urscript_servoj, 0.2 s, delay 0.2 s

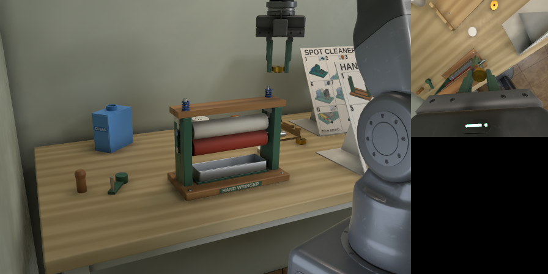R joints 17 26 83 0 71 -148, 490 -205 1082, 0 0 -100, -76 -65 0, 30. Torso joints 482. Base. Camera -160 549 1230, 74 -60 -32, -63 -78 0
servoj([0.3054, 0.4604, 1.4418, -0.0016, 1.2389, -2.5890])
rq_move(185)
set_torso([0.482])
set_base([0.000, 0.000, 0.0000])

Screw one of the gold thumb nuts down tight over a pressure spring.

servoj([0.2495, 0.4340, 1.4573, 0.0075, 1.2498, -2.5981])
rq_move(254)
set_base([0.000, 0.000, 0.0001])
